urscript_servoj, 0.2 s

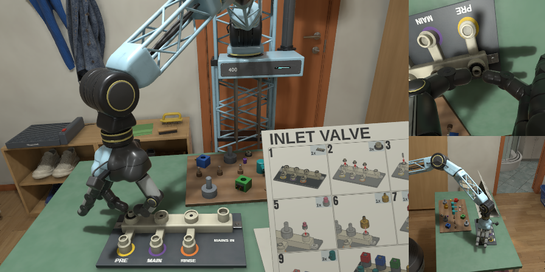R joints 2 67 -35 65 36 58 64, 866 -293 57, 0 -3 -100, -23 -97 3, 15, tips 0 -20 158, 30 109 170, 0 18 160, -30 109 170. Torso joints 555. Base. Camera 1335 -63 458, -90 -10 -42, -9 99 -6
servoj([0.0399, 1.1621, -0.6100, 1.1326, 0.6328, 1.0191, 1.1239])
rq_move(229)
set_thumb([0.000, -0.020, 0.158])
set_index([0.030, 0.109, 0.170])
set_middle([0.000, 0.018, 0.160])
set_ring([-0.030, 0.109, 0.170])
set_torso([0.555])
set_base([0.000, 0.000, 0.0000])

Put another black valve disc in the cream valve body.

servoj([0.0336, 1.1489, -0.6115, 1.1495, 0.6308, 1.0165, 1.1219])
rq_move(228)
set_thumb([0.000, -0.021, 0.158])
set_index([0.030, 0.124, 0.158])
set_middle([0.000, 0.019, 0.160])
set_ring([-0.030, 0.124, 0.158])
set_base([0.000, 0.000, -0.0001])
